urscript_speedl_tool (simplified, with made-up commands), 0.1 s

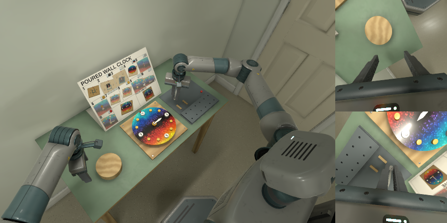R 116 910 756, 1 100 0, -98 1 17, 13. L -260 825 289, 0 100 0, 36 0 -93, 80. Base. Camera 980, 7 81 58, 100 -8 0

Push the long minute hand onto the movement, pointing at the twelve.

right: speedl(in_tool([0.194, 0.161, -0.042, -0.05, 0.03, -1.18]), a=5)
right: rq_move(255)
left: speedl(in_tool([0.000, 0.000, 0.000, 0.00, 0.00, 0.00]), a=5)
left: rq_move(96)
set_base([0.000, 0.000, 0.00])
